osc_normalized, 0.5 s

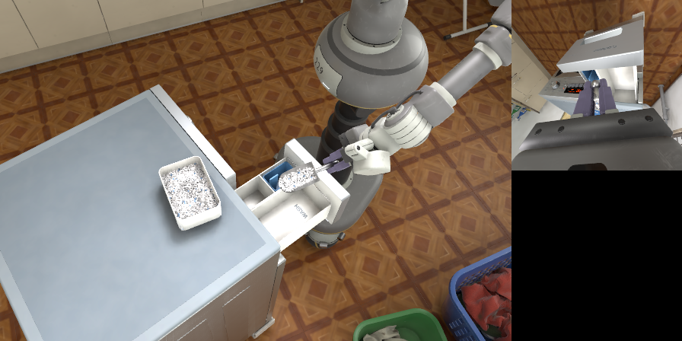R 324 329 186, 39 -32 -86, -3 93 -37, 14. Camera 719 738 1021, -22 -47 -85, -92 39 2

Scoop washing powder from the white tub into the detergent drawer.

[0.057, 0.016, -0.022, -0.516, 0.409, 0.162, 1.00]
